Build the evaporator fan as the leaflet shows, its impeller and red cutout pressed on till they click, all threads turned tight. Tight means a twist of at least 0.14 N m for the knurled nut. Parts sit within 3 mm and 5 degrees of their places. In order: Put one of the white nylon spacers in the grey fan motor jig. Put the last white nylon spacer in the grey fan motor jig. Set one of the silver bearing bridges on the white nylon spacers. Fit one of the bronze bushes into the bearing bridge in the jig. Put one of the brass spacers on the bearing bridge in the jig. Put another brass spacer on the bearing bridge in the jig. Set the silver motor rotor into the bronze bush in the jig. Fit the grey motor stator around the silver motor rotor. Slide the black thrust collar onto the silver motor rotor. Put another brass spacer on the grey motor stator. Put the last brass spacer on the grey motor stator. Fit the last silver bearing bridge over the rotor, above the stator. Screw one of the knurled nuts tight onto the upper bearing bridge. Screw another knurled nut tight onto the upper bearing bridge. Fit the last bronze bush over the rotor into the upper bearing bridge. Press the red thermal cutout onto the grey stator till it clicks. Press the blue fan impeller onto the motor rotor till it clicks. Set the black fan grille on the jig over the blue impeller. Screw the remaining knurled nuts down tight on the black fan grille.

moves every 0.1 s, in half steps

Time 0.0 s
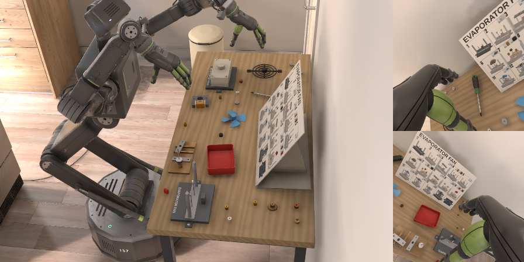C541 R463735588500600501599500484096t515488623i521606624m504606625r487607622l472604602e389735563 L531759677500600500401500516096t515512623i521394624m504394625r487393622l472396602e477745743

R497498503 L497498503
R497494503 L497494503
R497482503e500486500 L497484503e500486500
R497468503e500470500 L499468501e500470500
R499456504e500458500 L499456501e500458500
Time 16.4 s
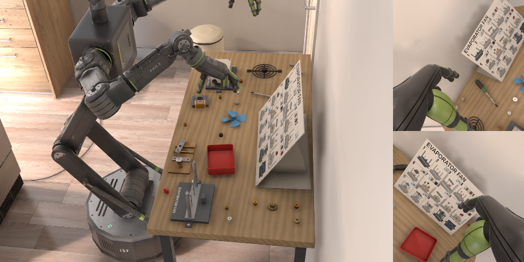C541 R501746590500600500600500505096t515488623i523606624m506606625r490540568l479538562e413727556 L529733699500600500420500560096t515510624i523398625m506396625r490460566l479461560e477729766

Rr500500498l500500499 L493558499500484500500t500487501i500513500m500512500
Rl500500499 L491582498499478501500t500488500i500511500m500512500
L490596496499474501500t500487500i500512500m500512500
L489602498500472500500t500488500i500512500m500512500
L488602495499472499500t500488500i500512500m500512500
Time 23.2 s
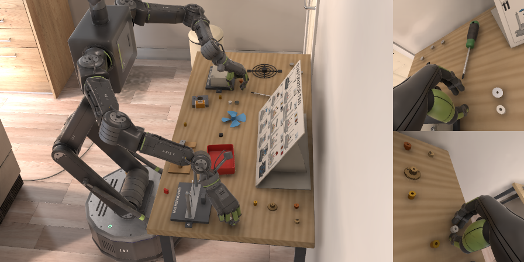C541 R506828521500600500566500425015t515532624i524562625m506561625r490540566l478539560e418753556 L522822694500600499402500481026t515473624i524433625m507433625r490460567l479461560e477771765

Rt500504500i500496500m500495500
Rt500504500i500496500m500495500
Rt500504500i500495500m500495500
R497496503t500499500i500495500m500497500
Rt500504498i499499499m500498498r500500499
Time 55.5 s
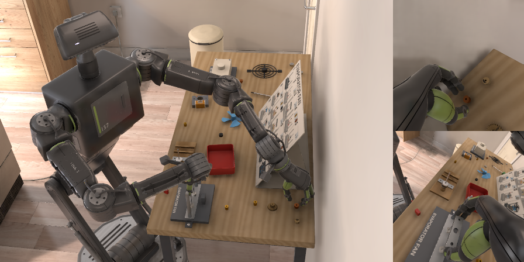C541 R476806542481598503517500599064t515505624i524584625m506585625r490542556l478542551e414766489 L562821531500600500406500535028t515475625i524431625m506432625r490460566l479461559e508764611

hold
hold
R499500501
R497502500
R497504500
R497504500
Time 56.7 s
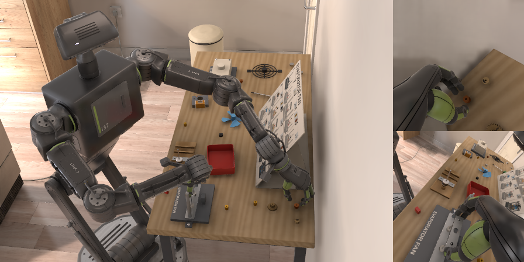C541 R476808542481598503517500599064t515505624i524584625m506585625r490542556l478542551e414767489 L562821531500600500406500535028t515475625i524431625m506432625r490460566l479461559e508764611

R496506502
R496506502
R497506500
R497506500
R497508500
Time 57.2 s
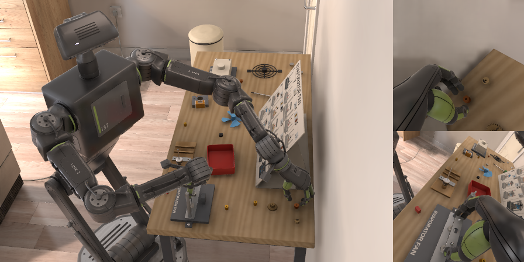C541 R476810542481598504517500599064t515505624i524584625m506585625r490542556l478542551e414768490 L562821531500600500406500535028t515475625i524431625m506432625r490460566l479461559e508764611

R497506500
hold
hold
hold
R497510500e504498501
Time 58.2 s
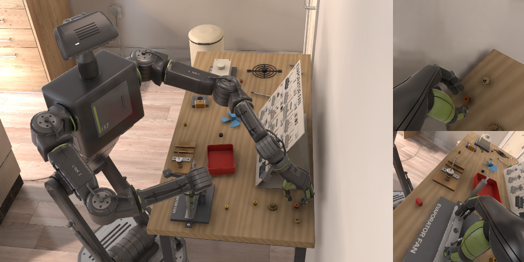C541 R476821542480598503517500599064t515505624i524584625m506585625r490542556l478542551e414772491 L562821531500600500406500535028t515475625i524431625m506432625r490460566l479461559e508764611

R497514500
R497510500t503524498r500501499
R497504500
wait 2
Rt501512500i500494500m500494500
Rt499500500i500499500m500499500
Rt500498500i500502500m500502500
Rt500496500i500504500m500504500
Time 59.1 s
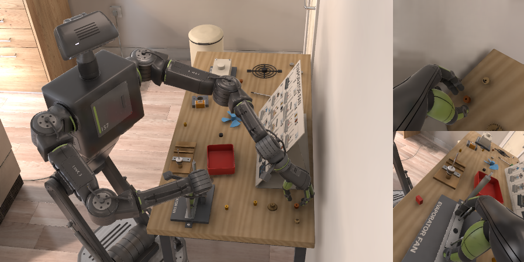C541 R476823542480598503517500599068t516502624i524585625m506586625r490543556l478542551e414774491 L562821531500600500406500535028t515475625i524431625m506432625r490460566l479461559e508764611

Rt500494500i500510500m500509500r500499502l500499501
Rr500498506l501498505
Rt499499500i500505500r500499504l500499504
Rr500497504l501498504
Rr500499505l501499504
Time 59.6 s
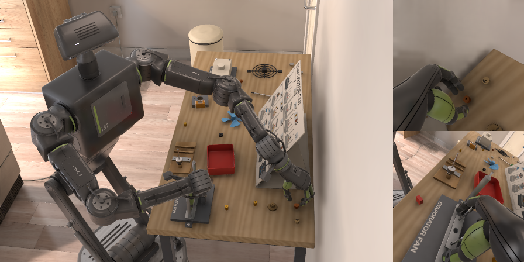C541 R476823542480598503517500599082t515497624i524594625m506594625r490541560l478540555e414774491 L562821531500600500406500535028t515475625i524431625m506432625r490460566l479461559e508764611

Rt500501500l501499504
Rt500501500
Rr500500502
Rl500500501
L497504500
L500520500
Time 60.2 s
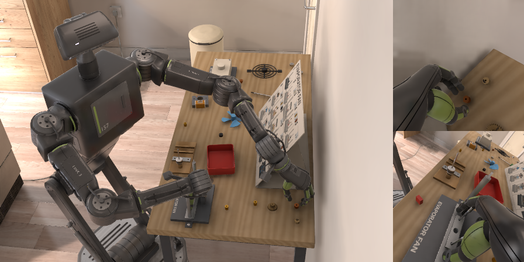C541 R476823542480598503517500599080t515499624i524594625m506594625r490540566l479539559e414774491 L562822531500600500406500535028t515475625i524431625m506432625r490460566l479461559e508764611

L501526499499500501500
L499522499
L497512500
hold
hold
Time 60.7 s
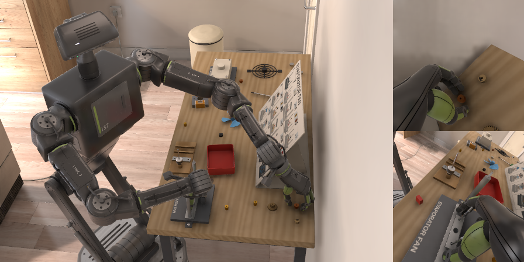C541 R476823542480598503517500599080t515499624i524594625m506594625r490540566l479539560e414774491 L562827530499600499406499535028t515475625i524431625m506432625r490460566l479461559e507767610

Lt500494500i500504500m500505500
hold
Lt500494500m500505500
Lt500495500i500504500m500505500
Lt500495500m500505500
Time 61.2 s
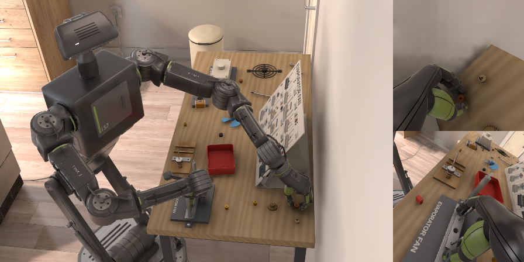C541 R476823542480598503517500599080t515499624i524594625m506594625r490540566l479539560e414774491 L562827530499600499406499535014t515467625i524437625m506439625r490460566l479461559e507767610

Lt500495500i500504500m500505500
Lt500495500i500504500m500505500
Lt500499500m500505500
Lt500498499i500499500m500501499
Lt500493497i499501499m500502498r500500499
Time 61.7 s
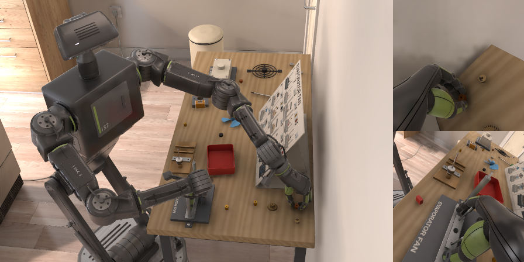C541 R476823542480598503517500599080t515499624i524594625m506594625r490540566l479539560e414774491 L562827530499600499406499535009t515465625i524440625m506443626r490460566l479461559e507767610

Lt501487496i499503499m500503498r500500497l500500497
Lt500492497i500503499l501500497
Lt500494498r500500497
Li499504499r500500497l501499498
Ll500500498
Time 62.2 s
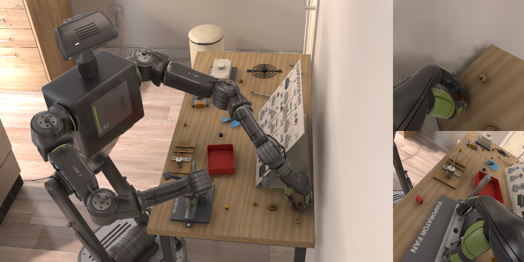C541 R476823542480598503517500599080t515499624i524594625m506594625r490540566l479539560e414774491 L562827530499600499406499535007t515463624i524439625m506442625r490460562l479460556e507767610

Lt500493498r500500497l500500498
Lm500504498r500499497l500500498
R497494500 Ll500499498
R497474500 Lr500499498l500499498
R499452501 Lt500492498i500504499r500499498
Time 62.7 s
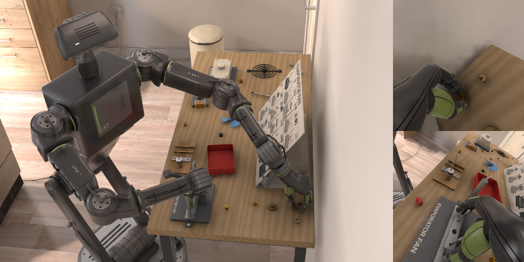C541 R476819542480598503517500599080t515499624i524594625m506594625r490540566l479539560e414773491 L562827530499600499406499535007t515463624i523439625m506442625r490459558l478459552e507767610

R497434500 Ll500499498
R496424502e505462491 Lr500499499
R496422502e507458493 Lm500504498r500499499
R497422500t500507500i500494500m500494500e507462495 Lt500491497
R496424499501502499500t500514500i500488500m500488500e504462493 Lr499499499
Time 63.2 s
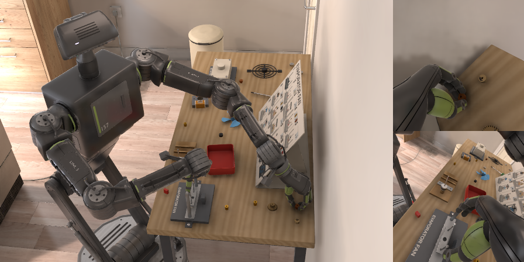C541 R475800542480598503517500599073t515503624i524591625m506591625r490540566l479539560e415763489 L562827530499600499406499535007t515463624i524439625m506442625r490458556l478459551e507766610

R490426496500506497500t500513500i500488500m500488500e495466487 Li499504498
R482434487498518496500t500512500i500488500m500488500e478472477 Li499505498m500505498
R482444475498528493500t500511500i500488500m500488500 L496492502
R497472462498534490500t500510500i500488500m500488500 L496474502
R515498454498536493500t500509500i500489500m500489500 L492456500e507476504
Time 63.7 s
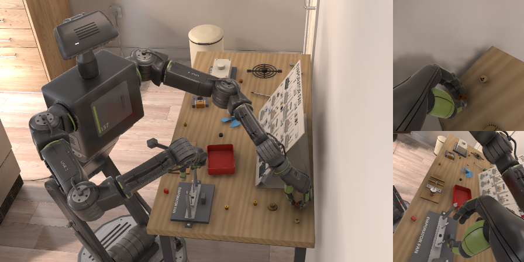C541 R474787537486599505535500594038t515520624i524573625m506573626r490540566l479539560e407756482 L562825531499600499406499535007t515463624i524439625m506442625r489457556l478458551e507766610

R527518446497536494500t500507500i500495500m500495500 L470452503499506499500
R527530441497534494500t500502500i500497500m500497500 L445460507499510499500
R513544436497528494500t500503500 L423470510500514500500
R496552431497522494500t500503499i499496499m500496499 L407474512500516500500
R474558430498516496500t500502500i500499500m500499500e445522480 L400478511500518500500
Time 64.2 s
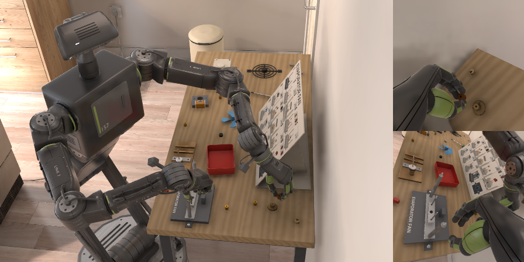C541 R478798518493600506561500579022t515528624i524565625m506565625r490540566l479539560e398761478 L544815533500600498411501545007t515463624i524440625m506442625r489457556l478458551e511762621

R462562432497514497500 L400478511500518500500
R462558438497512497500 L400480511500518500500e504494525
R465552446497510497500i500501500m500501500 L400480511499518501500e504492520
R473540459497508497500 L400480511499518501500e503490514
R482526472499506499500 L401480513500518500500
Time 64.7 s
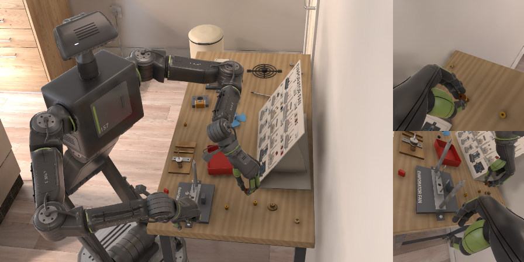C541 R469812504496600504569500573024t515527624i524566625m506566625r490540566l479539560e383766474 L518810536501600497420502560007t515463624i524440625m506442625r489457556l478458551e512760629

R491512486 L403478511499518499500
L403478511500518500500
L401480513499518501500
L400480511499518501500
L400480511500518500500e501494479
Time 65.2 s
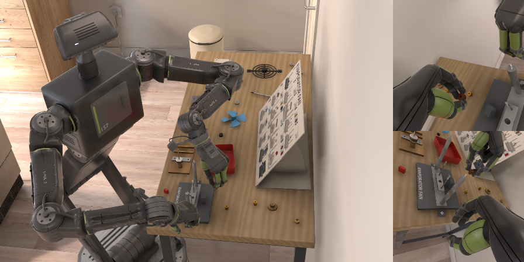C541 R469813503496600504569500572024t515527624i524566625m506567625r490540566l479539560e381767474 L492805539501600496431504572007t515463624i524440625m506442625r489457556l478458551e512760627

L404482510500518500500e499494472
L417496511500516500500e496502472
L431512510500514500500
L459524506
L486530503
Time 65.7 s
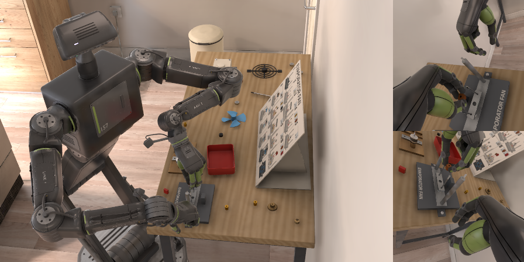C541 R469813502496600504569500572024t515527624i524566625m506567625r490540566l479539560e381767474 L474807541501600496439504579007t515463624i524440625m506442625r489457556l478458551e511762621

L499518501
L500506503
hold
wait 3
R500498503
L500496503
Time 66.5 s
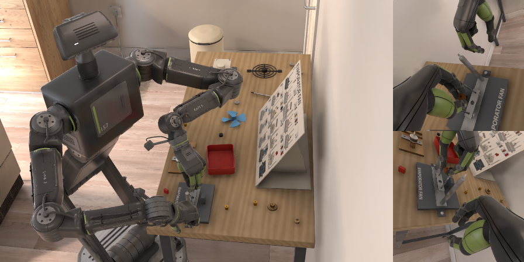C541 R469813503496600504569500572024t515527624i524566625m506567625r490540566l479539560e382767474 L475809541501600496439504579007t515463624i524440625m506442625r489457556l478458551e511764621

hold
L500498503
hold
hold
L501514501504500501500
L501530501509500502500
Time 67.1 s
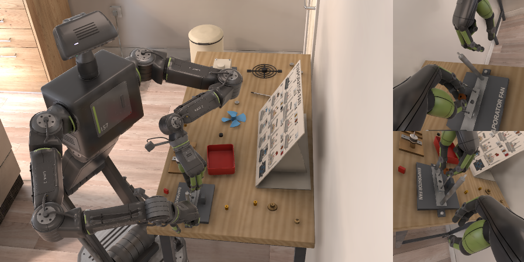C541 R469813503496600504569500572024t515527624i524566625m506567625r490540566l479539560e382767474 L475811541500600498439502579007t515463624i524440625m506442625r489457556l478458551e510764621

L499536501
L499534501
L499528501500500500500
R499496504 L499518501
L499508501
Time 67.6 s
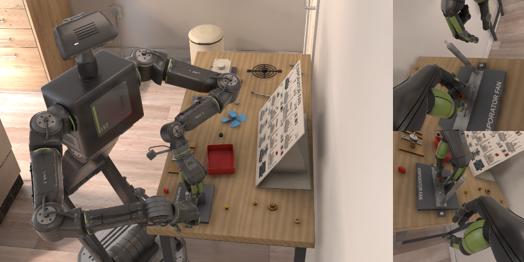C541 R469813503496600504569500572024t515527624i524566625m506567625r490540566l479539560e382767474 L475819541500600500439500579007t515463624i524440625m506442625r489457556l478458551e509768621

hold
hold
hold
L497500503e501494499
L497502503
L499502501
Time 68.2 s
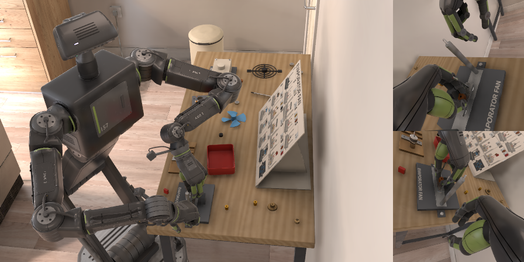C541 R469813503496600504569500572024t515527624i524566625m506567625r490540566l479539560e382767474 L475819541500600500439500579007t515463624i524440625m506442625r489457556l478458551e509768621

L499504501
L499504501
L499502501
hold
hold
hold
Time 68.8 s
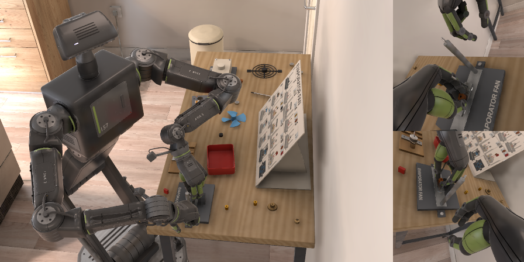C541 R469813503496600504569500572024t515527624i524566625m506567625r490540566l479539560e382767474 L475820541500600500439500579007t515463624i524440625m506442625r489457556l478458551e509769621

Lt501496499i499502500m500503499
Lt500501500i500501500m500501500
Lt500502500i500498500m500498500
L499500501t500504500i500496500m500496500
Lt500504500i500495500m500495500
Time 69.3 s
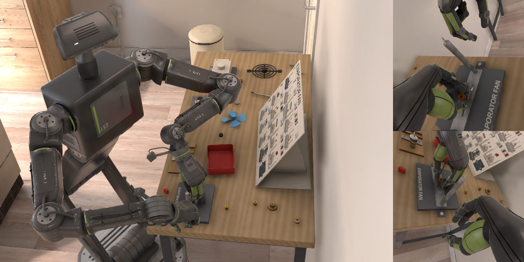C541 R469813503496600504569500572024t515527624i524566625m506567625r490540566l479539560e382767474 L475820541500600500439500579011t515465624i524437625m506441625r489457556l478458551e509769621

hold
Li500497500m500496501
Lm500495501
hold
Li501499500m500494501
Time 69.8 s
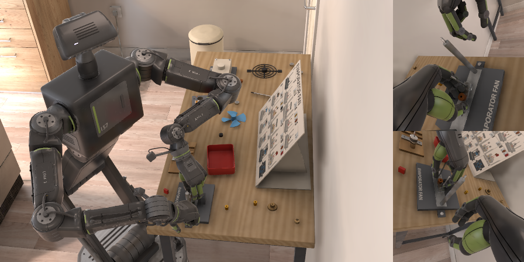C541 R469813503496600504569500572024t515527624i524566625m506567625r490540566l479539560e382767474 L475820541500600500439500579017t515468624i524434625m506439624r489457556l478458551e509769621

hold
Lm500494501
Lm500493502
L501486501
L501464501
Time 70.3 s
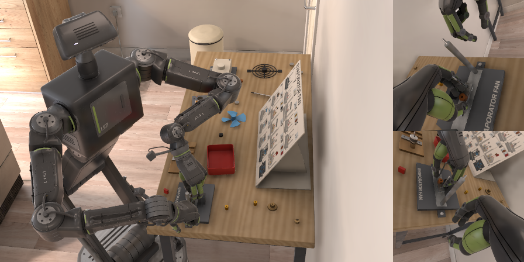C541 R469813503496600504569500572024t515527624i524566625m506567625r490540566l479539560e382767474 L475819541500600500439500579020t515469624i525433625m506434626r489457556l478458551e509768621

L501442501i500501500
L497430503t500502500i499503500m500502500r500502504l501501504
R507494510 L509430502501498501500t500504500i499501500m500501499r500501504l500501503e507456495
R525486520 L528438502501494501500r501502507l501502506
R547478535500502500500 L554454506500492500500l500501503
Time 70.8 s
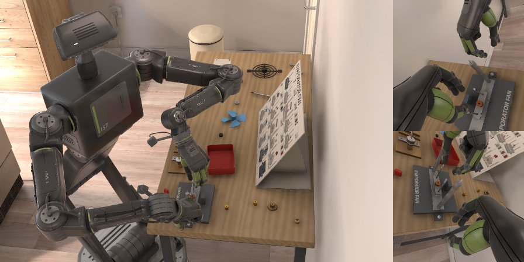C541 R472812505496600505569500572024t515527624i524566625m506567625r490540566l479539560e384767474 L478803541499600500437499578023t515472625i524434625m506434625r490459560l478460555e511759621

R563474547499506499500 L577474517500492500500r500500504l500500503
R570480559497512497500 L584488536500498500500r500500502l500500502
R572494566496520496500e565490524 L573498559500508500500r500500502
R568512571494524495500 L551502580499512499500r500500502
R562530568496520496500 L534504593l501500501
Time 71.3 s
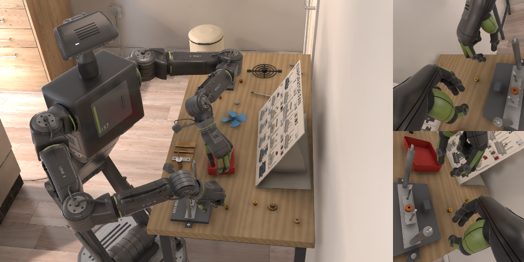C541 R492811521498600502579500561024t515527624i524566625m506567625r490540566l479539560e401765480 L498801555499600500439500579024t515472624i524434625m506433625r490460566l478461558e513756643

R556542563497516497500 L520504594e478488610
R549546553497514497500 L512504584
R539538544498510496500 L509502568l500500501
R525528531500506497500 L503502549
R516516518499504499500 L500500530
